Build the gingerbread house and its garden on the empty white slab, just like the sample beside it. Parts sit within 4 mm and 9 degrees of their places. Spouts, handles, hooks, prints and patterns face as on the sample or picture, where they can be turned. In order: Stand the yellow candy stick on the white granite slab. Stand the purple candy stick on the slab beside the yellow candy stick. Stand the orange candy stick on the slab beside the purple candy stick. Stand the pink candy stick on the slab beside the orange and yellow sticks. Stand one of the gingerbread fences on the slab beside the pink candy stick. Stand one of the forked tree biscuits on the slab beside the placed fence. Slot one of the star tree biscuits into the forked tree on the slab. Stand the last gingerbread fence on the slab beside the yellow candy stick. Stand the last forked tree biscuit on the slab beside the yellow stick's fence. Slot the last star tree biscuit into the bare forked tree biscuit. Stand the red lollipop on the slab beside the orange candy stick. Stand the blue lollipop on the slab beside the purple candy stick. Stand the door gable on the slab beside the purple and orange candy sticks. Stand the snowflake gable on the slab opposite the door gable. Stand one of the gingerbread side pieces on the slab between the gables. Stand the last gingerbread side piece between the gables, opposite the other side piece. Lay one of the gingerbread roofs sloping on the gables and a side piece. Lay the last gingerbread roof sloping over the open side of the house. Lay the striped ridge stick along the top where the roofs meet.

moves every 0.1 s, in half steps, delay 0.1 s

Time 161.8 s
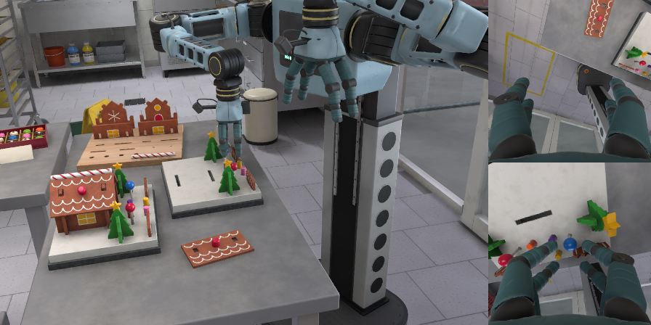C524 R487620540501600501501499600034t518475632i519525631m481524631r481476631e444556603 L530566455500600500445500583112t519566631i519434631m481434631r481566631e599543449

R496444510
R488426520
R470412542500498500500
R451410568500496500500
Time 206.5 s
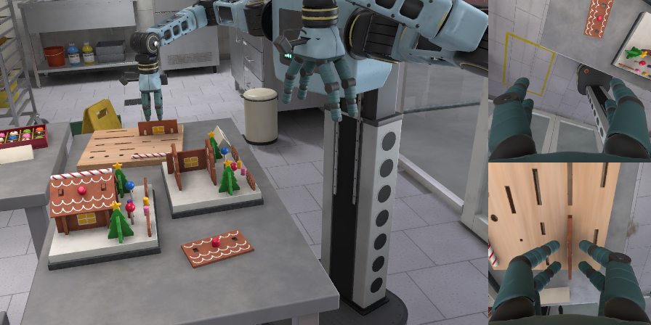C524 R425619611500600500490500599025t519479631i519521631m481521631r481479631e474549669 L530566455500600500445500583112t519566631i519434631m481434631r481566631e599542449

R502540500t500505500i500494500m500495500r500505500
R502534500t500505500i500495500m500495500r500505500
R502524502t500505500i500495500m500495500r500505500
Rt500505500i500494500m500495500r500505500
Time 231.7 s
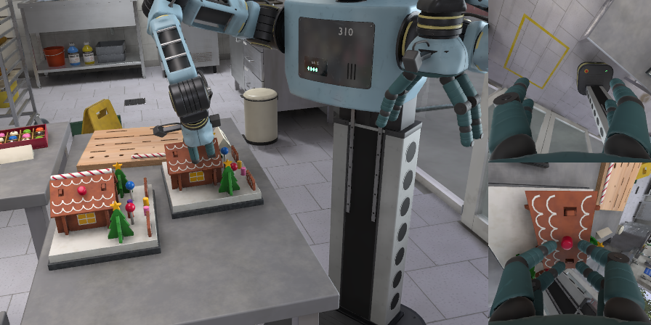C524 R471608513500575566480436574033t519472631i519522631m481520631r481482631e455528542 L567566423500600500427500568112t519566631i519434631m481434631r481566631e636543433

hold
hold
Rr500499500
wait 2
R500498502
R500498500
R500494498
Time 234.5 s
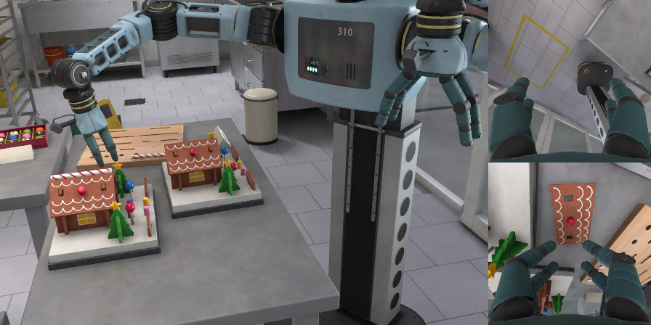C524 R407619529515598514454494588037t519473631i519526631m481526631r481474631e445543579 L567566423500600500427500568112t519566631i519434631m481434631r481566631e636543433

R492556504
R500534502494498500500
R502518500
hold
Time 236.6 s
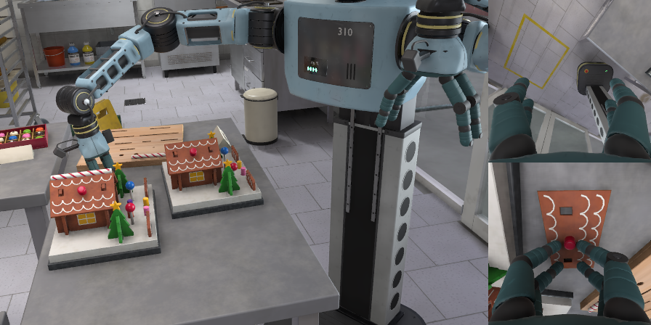C524 R406634530515599509452499588019t519481631i519517631m481518631r481483631e444550578 L567566423500600500427500568112t519566631i519434631m481434631r481566631e636543433

Rt500504500i500495500m500496500
Rt500504500i500495500m500496500r500505500
Rt500499500i500498500m500496500r500505500
Ri500500499m500496500
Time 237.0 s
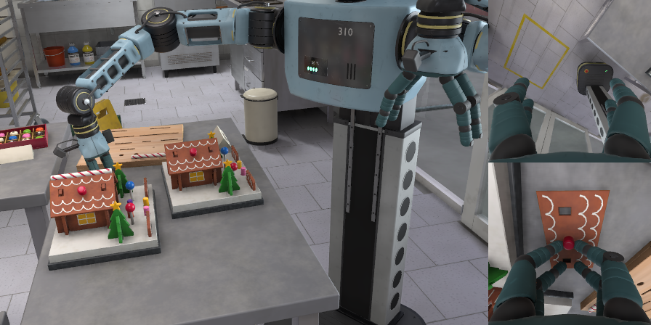C524 R406634530514599509452499588013t519484631i519513631m481514631r481488631e444550578 L567566423500600500427500568112t519566631i519434631m481434631r481566631e636543433

Rm500496500r500505500
Ri500501500m500496500r500505500
Rm500496500
Rm500496500r500503500
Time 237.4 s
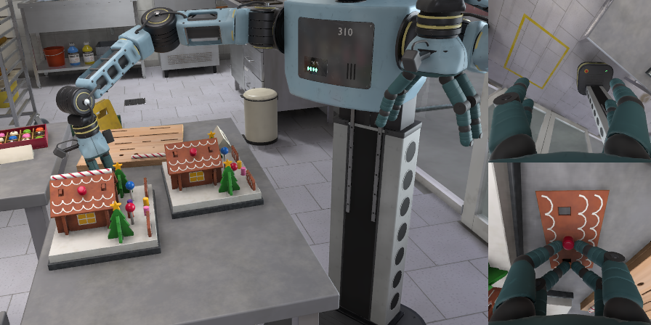C524 R406634530514599509452499588014t519483631i519514631m481509631r481494631e444550578 L567566423500600500427500568112t519566631i519434631m481434631r481566631e635543433

Rm500496500
R502498502t500501500i500497499m500497499r500504498
R502496502t500506499i500491497m500491496r500510496
R502490502
R502482502t500505498i500492497r500510496
R502472500498500500500t500505498i500491497m500491496r500510495
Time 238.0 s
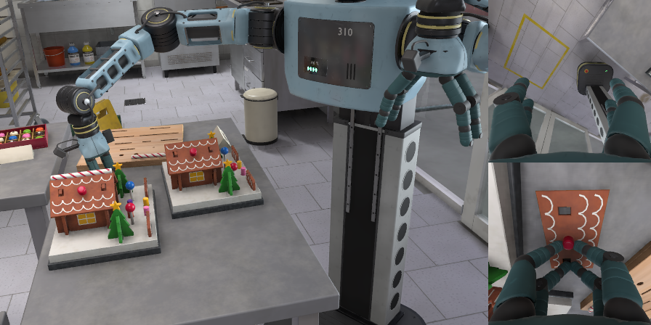C524 R406634530515599509452499588011t519485631i519512631m481507631r481495631e444550578 L567566423500600500427500568112t519566631i519434631m481434631r481566631e635543433

R502452502494502498500t500506498i500490497m500490496
R502428502490504496500m500490495r500511495
R504400504484506496500i500490496m500489495e508468544
R508374504480508494500t500507497i500489495m500488494r500512494e512462552
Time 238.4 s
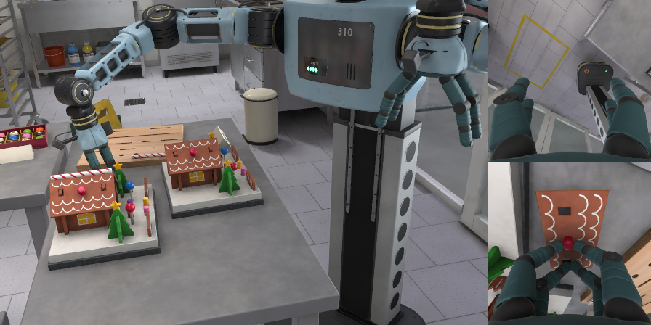C524 R406628530515599506453502588011t519485631i519512631m481507631r481496631e445548581 L567566423500600500427500568112t519566631i519434631m481434631r481566631e636543433

R516360506476508492500t500508497i500487494m500486493r500514493
R522354506476508492500t500509496i500485493m500485492r500516491
R532354508476508490500t500511496i500483492m500483491r500518490
R542356510476508490500t500512495i500482491m500481490r500519489
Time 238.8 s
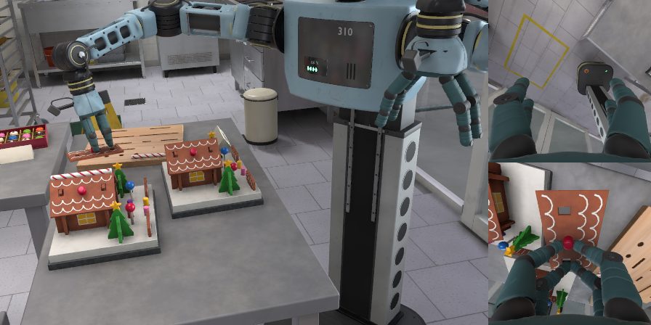C524 R408607530518598493457514589010t519485630i519512631m481507631r481496631e448542591 L567566423500600500427500568112t519566631i519434631m481434631r481566631e636543433

R558364511476510490500
R576374513476510490500
R598398517476508488500
R618424519478508488500
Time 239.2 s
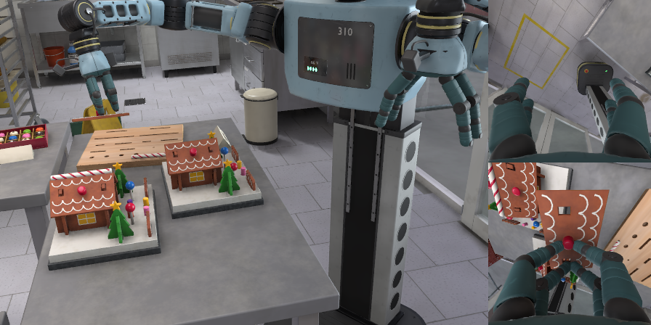C524 R416585531521595479463528588010t519486630i519511631m481507631r481496631e452542602 L567566423500600500427500568112t519566631i519434631m481434631r481566631e635543433

R632464521478508488500
R640500523476508488500
R638538523476508486500e575584581
R632564521476508486500e587594577
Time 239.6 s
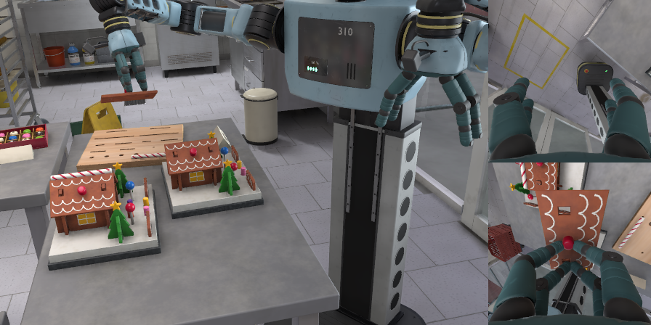C524 R435576534525591466468541585010t519486630i519511631m481507631r481496631e460549615 L567566423500600500427500568112t519566631i519434631m481434631r481566631e635543433

R622586519476506486500
R610600517476506486500
R590608513478506486500
R570610511480506488500e598552539
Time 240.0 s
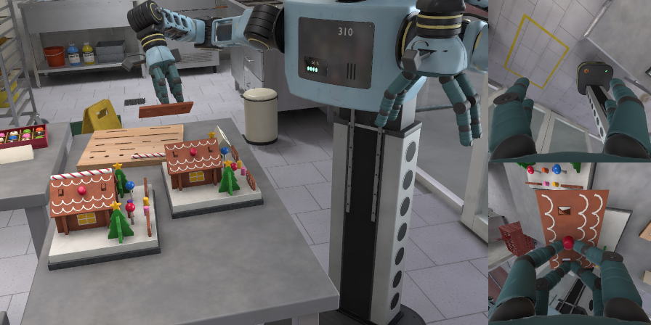C524 R455588536529583453475554580010t519486630i519511631m481507631r481496631e475564627 L567566423500600500427500568112t519566631i519434631m481434631r481566631e635543433

R546594508484506490500e574536525
R526572506e548524514
R510546504494502496500
R504526502
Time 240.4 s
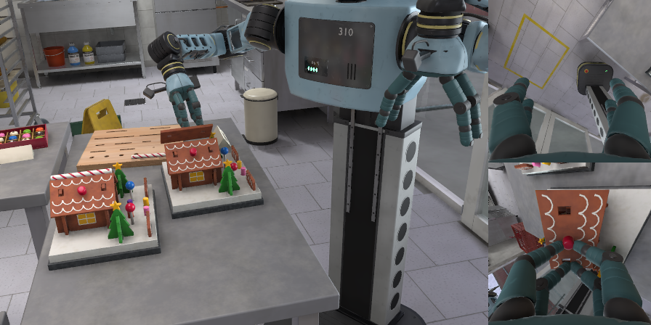C524 R464604537532576444481563575010t519486630i519511631m481507631r481496631e488571632 L567566423500600500427500568112t519566631i519434631m481434631r481566631e635543433

R502514502
hold
hold
hold
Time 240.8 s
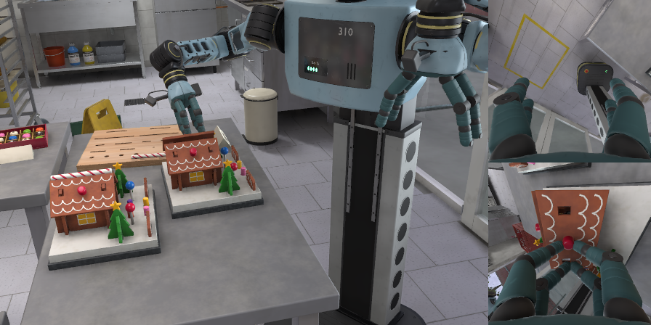C524 R465607537532575443482564574010t519486630i519511631m481507631r481496631e489571632 L567566423500600500427500568112t519566631i519434631m481434631r481566631e635543433

hold
R502498500
R504496496
R506496494
R506500494
R506502494
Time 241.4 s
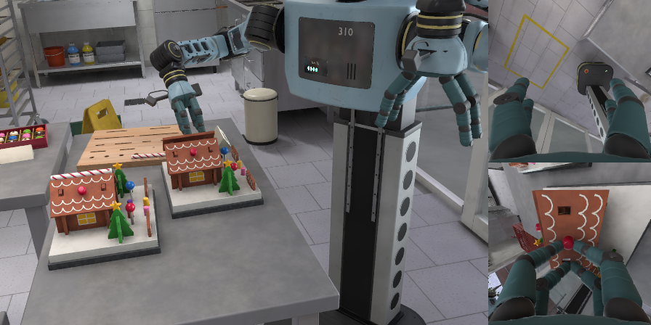C524 R465607537532575443482564574010t519486630i519511631m481507631r481496631e489571632 L567566423500600500427500568112t519566631i519434631m481434631r481566631e635543433

R504506496
R504506496
R504506496
R502506494
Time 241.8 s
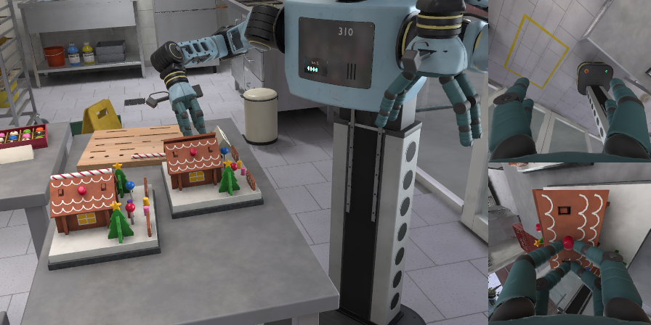C524 R465608536532575443482564574010t519486630i519511631m481507631r481496631e488571632 L567566423500600500427500568112t519566631i519434631m481434631r481566631e635543433

R502508494
R502508494e492492500
Re494488502
hold
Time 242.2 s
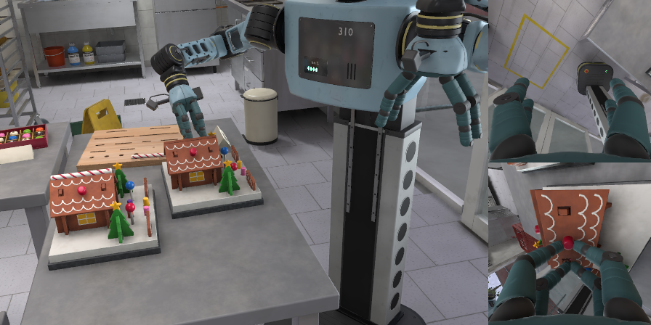C524 R466609535532575443482564574009t519486630i519511631m481507631r481496631e487570632 L567566423500600500427500568112t519566631i519434631m481434631r481566631e635543433

hold
hold
hold
Rt500506498i500490496m500490495r500510495
Rt500499500i500500501m500499500r500499500
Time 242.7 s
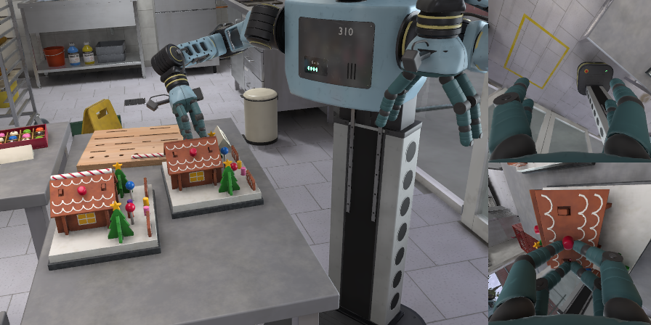C524 R466609534532575443482564574009t519485630i519511630m481507631r481496631e487569632 L567566423500600500427500568112t519566631i519434631m481434631r481566631e635543433

Rt500498500i500502500m500502500r500498500
Rt500497500i500504500m500504500r500496500
Rt500490500i500511500m500515500r500485500
Rt500475500i500526500m500526500r500471500
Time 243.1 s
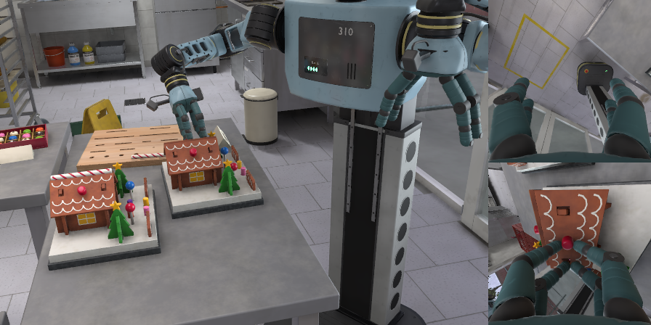C524 R466610534532575443482564574015t519482630i519513630m481510631r481492631e487569632 L567566423500600500427500568112t519566631i519434631m481434631r481566631e635543433

Rt500460498i500542498m500535500r500463500
Rt500449493i500554493m500539500r500460499
Rt500468497i500550489m500535499r500464499
Rt500490501i500522498
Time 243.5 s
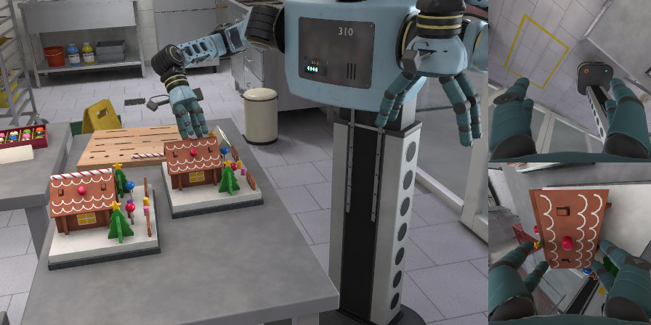C524 R466610534532575443482564574111t519433628i519560629m481549633r481452632e487569632 L567566423500600500427500568112t519566631i519434631m481434631r481566631e635543433

Rt500505504i500500503
Rt500507503i500491506r500496499
Ri500492504
hold
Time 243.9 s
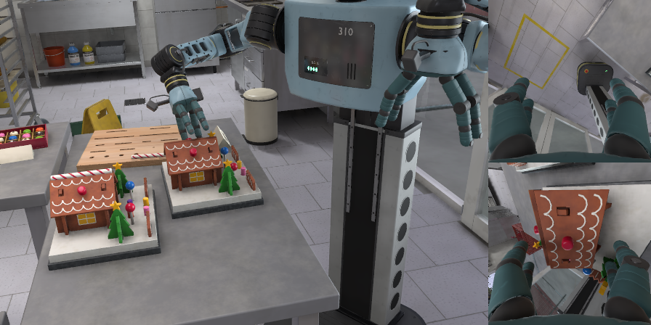C524 R466610534532575443482564574112t519433631i519569630m481566631r481434631e487569632 L567566423500600500427500568112t519566631i519434631m481434631r481566631e635543433

R502498502
hold
R500496504
R500494506
R496488510
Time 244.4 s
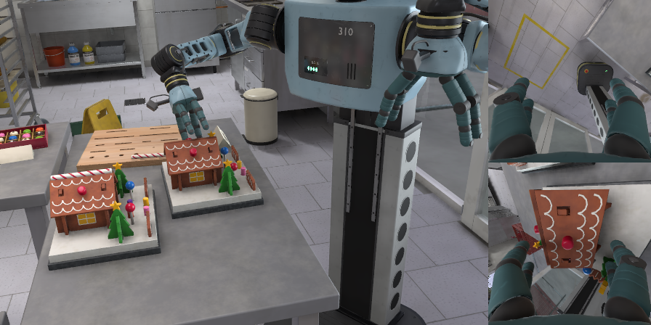C524 R466609535532575443482564574112t519434631i519566631m481566631r481434631e487569632 L567566423500600500427500568112t519566631i519434631m481434631r481566631e635543433

R494480516
R488474522500498504500
R484476526504492510500
R478480530506482518500
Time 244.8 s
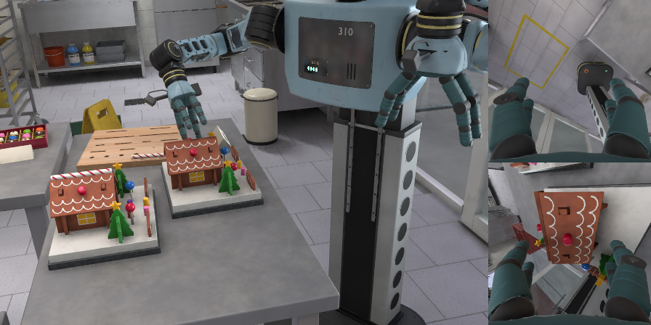C524 R464606537532576443481564574112t519434631i519566631m481566631r481434631e488569633 L567566423500600500427500568112t519566631i519434631m481434631r481566631e635543433

R472486534510474526500e486496494
R466492538512468530500e482496492
R462496540514464532500
R458500540516462530500
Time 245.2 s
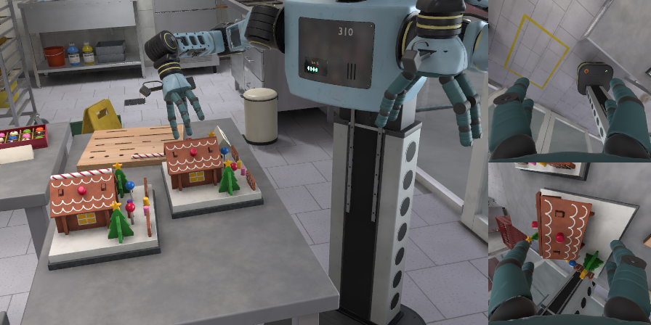C524 R459604543528583451462556574112t519434631i519566631m481566631r481434631e487569632 L567566423500600500427500568112t519566631i519434631m481434631r481566631e635543433

R458502540516462530500
R458504540516462528500
R460506540516462526500
R460508540518460526500
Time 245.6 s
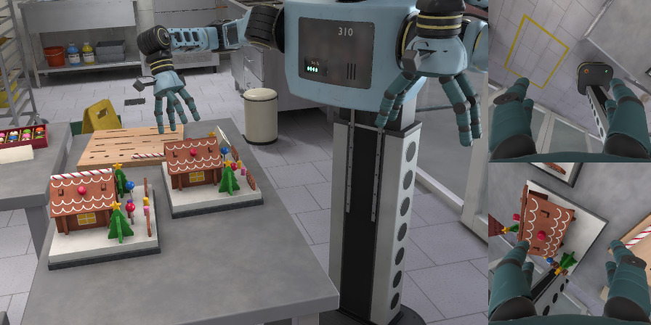C524 R452605549523591465439542567112t519434631i519566631m481566631r481434631e483566631 L567566423500600500427500568112t519566631i519434631m481434631r481566631e635543433

R460512540518460524500e478492488
R460514538520458522500
R460514538520458520500
R460516538520458520500
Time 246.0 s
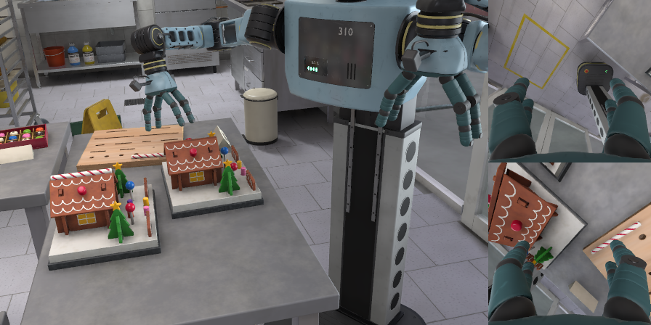C524 R445607556517596479420526554112t519434631i519566631m481566631r481434631e480564630 L567566423500600500427500568112t519566631i519434631m481434631r481566631e635543433

R462518536520458518500
R462522536522458516500
R464526534522458516500
R464530534522458514500
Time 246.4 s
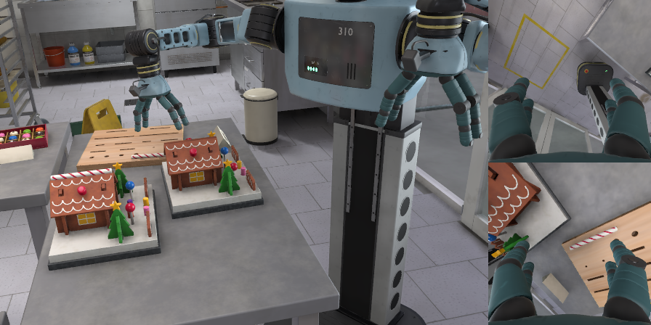C524 R439611562511599494407513536112t519434631i519566631m481566631r481434631e477561629 L567566423500600500427500568112t519566631i519434631m481434631r481566631e635543433

R466534532522458512500
R470538530524456510500
R472542526526456510500
R478544520524460508500e474492480
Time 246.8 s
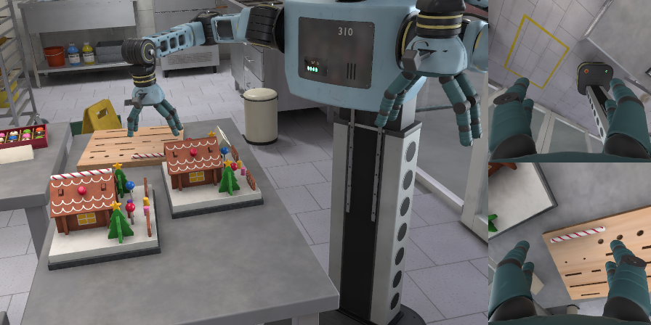C524 R433616568505600508401504513112t519434631i519566631m481566631r481434631e473558627 L567566423500600500427500568112t519566631i519434631m481434631r481566631e635543433

R486544514522464506500
R492540508518472504500
R498534504512480502500
R500526502
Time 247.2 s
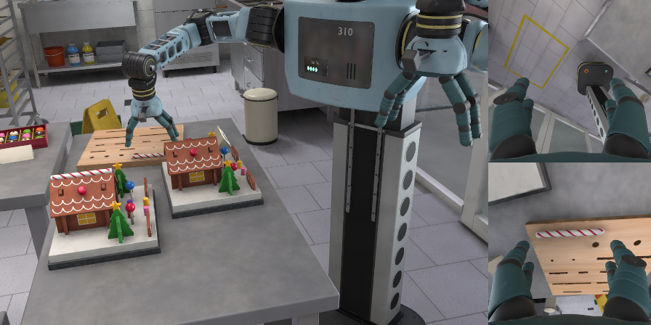C524 R430624570499598521400501494112t519434631i519566631m481566631r481434631e469557624 L567566423500600500427500568112t519566631i519434631m481434631r481566631e635543433

R502518502
R502512500
hold
hold
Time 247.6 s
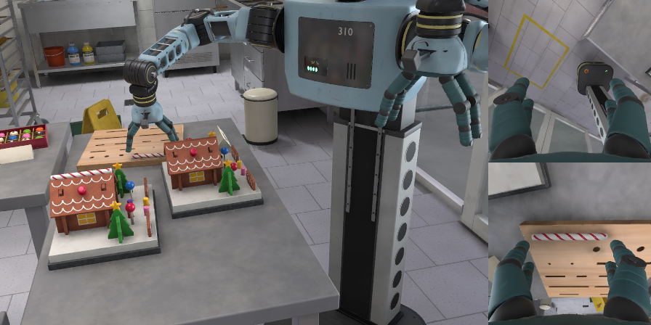C524 R430627570499597522400501491112t519434631i519566631m481566631r481434631e468556623 L567566423500600500427500568112t519566631i519434631m481434631r481566631e635543433

hold
R502498502
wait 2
Rt500495498i500504498m500505498r500495498
Rt500485493i500514493m500515493r500486493
Rt500477486i500523486m500523486r500477486
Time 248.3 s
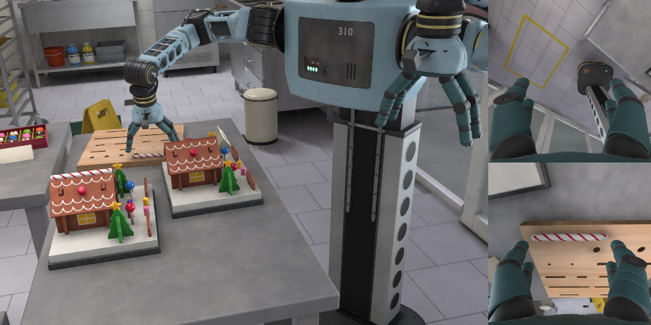C524 R430627570499597522400501491112t519431630i519568630m481568630r481432630e468556623 L567566423500600500427500568112t519566631i519434631m481434631r481566631e635543433

Rt500478484i500523484m500523484r500477484
Rt500486488i500516487r500483487
Rt500493494i500509493m500509493
Rr500496497
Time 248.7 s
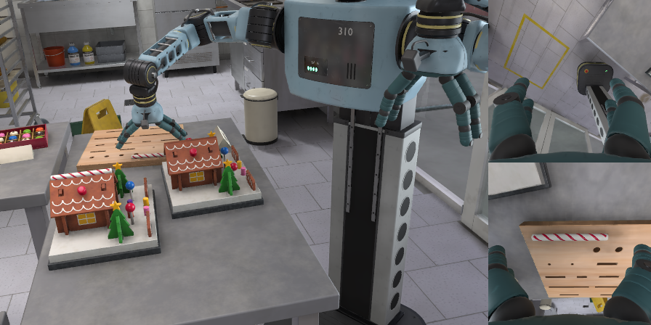C524 R430627570499597522400501491112t519409616i519591616m481592615r481408615e468556623 L567566423500600500427500568112t519566631i519434631m481434631r481566631e635543433

hold
R502502500
R502512502
R502524502502498502500
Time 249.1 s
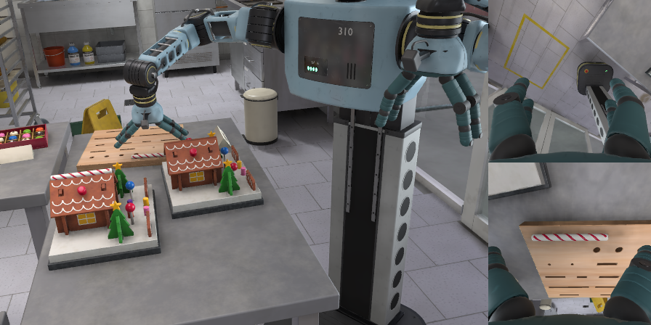C524 R430627570499597522400501491112t519405613i519595613m481595613r481405613e468556623 L567566423500600500427500568112t519566631i519434631m481434631r481566631e635543433

R500528504
R500526502
hold
hold
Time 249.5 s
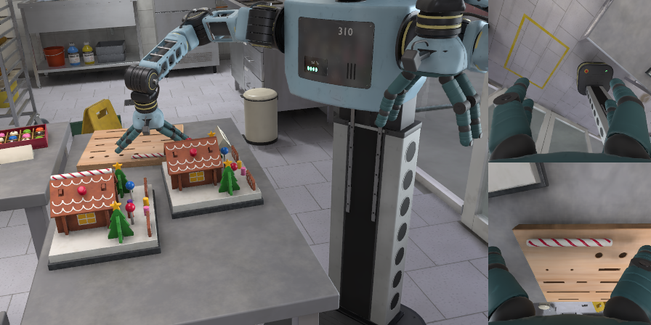C524 R430631570498597523400500490112t519405613i519595613m481595613r481405613e467556622 L567566423500600500427500568112t519566631i519434631m481434631r481566631e635543433

R502502502
hold
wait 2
Rt500507505i500493505m500493505r500507505
Rt500514509i500486509m500486509r500514509
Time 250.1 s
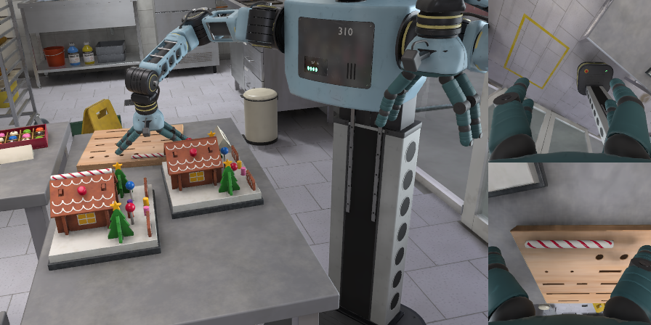C524 R430632570498597523400500490112t519406613i519595613m481595613r481406613e466556622 L567566423500600500427500568112t519566631i519434631m481434631r481566631e635543433

Rt500513508
Rt500513508i500489506m500489506r500511506
Rt500512508i500489507m500489507r500511507
Rt500512507i500489507m500489507r500511507
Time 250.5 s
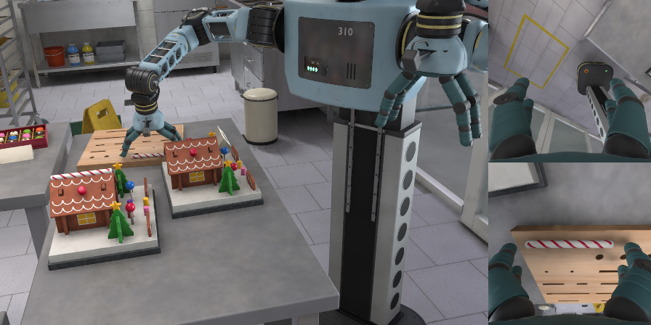C524 R430632570498597523400500490112t519422624i519580622m481580622r481420622e466556622 L567566423500600500427500568112t519566631i519434631m481434631r481566631e635543433

Rt500511506i500488508m500488508r500512508
Rt500511503i500488505m500488505r500512505
Rt500510502i500488503m500487503r500513503
Rt500503501i500497501m500494501r500506501
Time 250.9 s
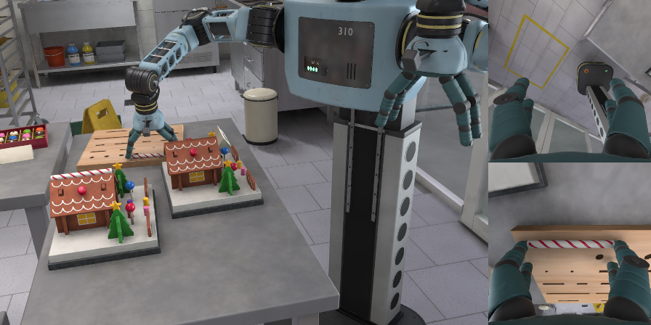C524 R430632570498597523400500490112t519434630i519570629m481566631r481434631e466556622 L567566423500600500427500568112t519566631i519434631m481434631r481566631e635543433

Rt500506503i500491504m500497502r500503502
Rt500509504i500485506m500493503r500507503
Rt500511504i500482507m500490504r500510504
Ri500482506
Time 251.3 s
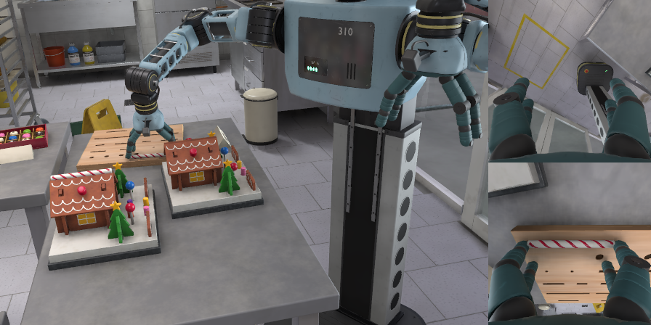C524 R430632570498597523400500490112t519435631i519570629m481558633r481442633e466556622 L567566423500600500427500568112t519566631i519434631m481434631r481566631e635543433

hold
Ri500483505
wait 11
R502496500
R502492500
R502484500
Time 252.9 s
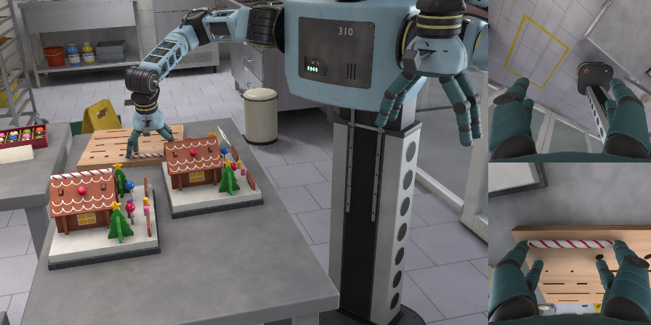C524 R430632570498597523400500490112t519435631i519569629m481552635r481448635e466556622 L567566423500600500427500568112t519566631i519434631m481434631r481566631e635543433

R502474502
R504456498
R508438492500498500500
R520416476500494500500
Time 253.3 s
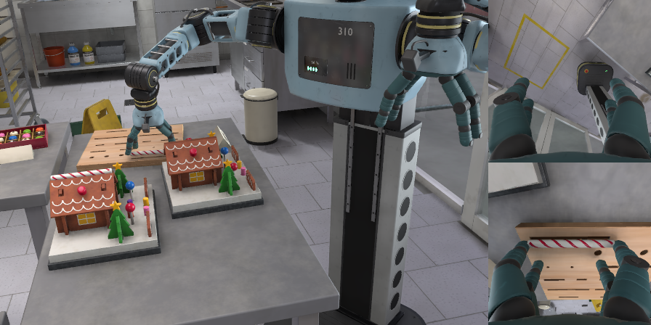C524 R430628570498597523400500490112t519435631i519569629m481552635r481448635e467556623 L567566423500600500427500568112t519566631i519434631m481434631r481566631e635543433

R534402458500492500500
R549400438500492500500
R559406423500492500500
R567418413500492500500
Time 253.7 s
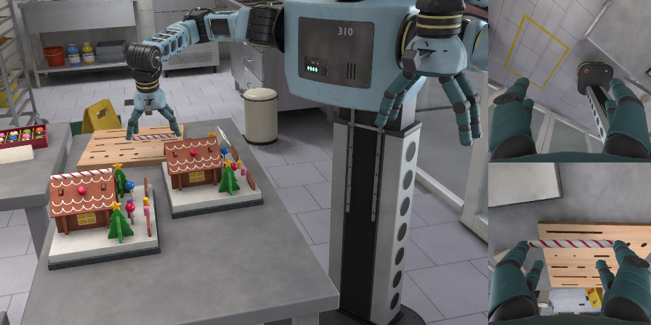C524 R434614565496597523401499487112t519435631i519569629m481552635r481448635e467555622 L567566423500600500427500568112t519566631i519434631m481434631r481566631e635543433

R573430407500492498500
R577440401500492498500
R581450397500492498500
R583460395500492498500e441446399
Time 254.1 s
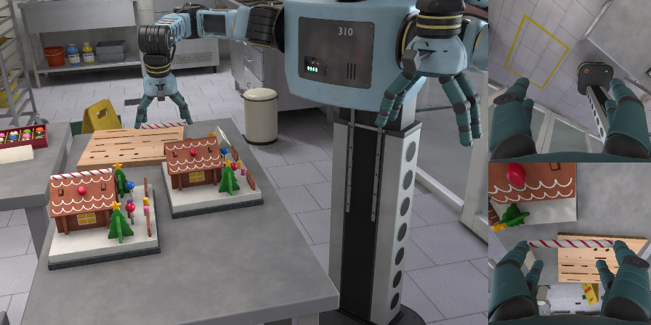C524 R445602550495597522402499482112t519435631i519569629m481552635r481448635e458550613 L567566423500600500427500568112t519566631i519434631m481434631r481566631e635543433

R583472397500492498500
R573486407500494498500
R561502423498494498500
R542516450
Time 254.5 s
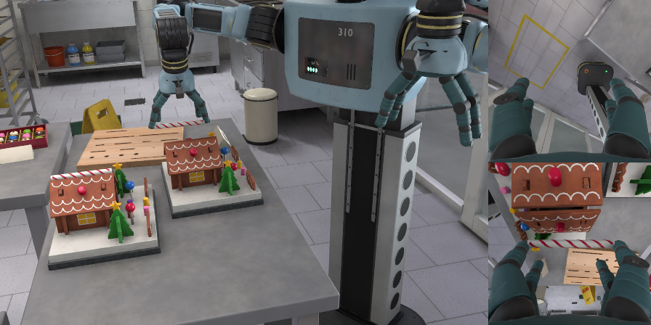C524 R458597533494597523403500478112t519435631i519569629m481552635r481448635e449542597 L567566423500600500427500568112t519566631i519434631m481434631r481566631e635543433

R524526474
R510524490
R504516498t500510503i500482506
R502508500
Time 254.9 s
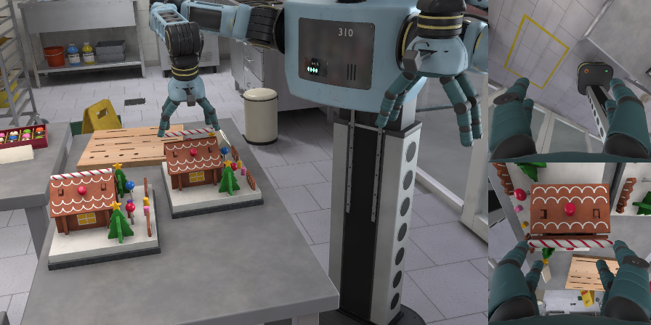C524 R463600527495597522403500476112t519435631i519569629m481552635r481448635e447540589 L567566423500600500427500568112t519566631i519434631m481434631r481566631e635543433

hold
hold
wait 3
R500500502
hold
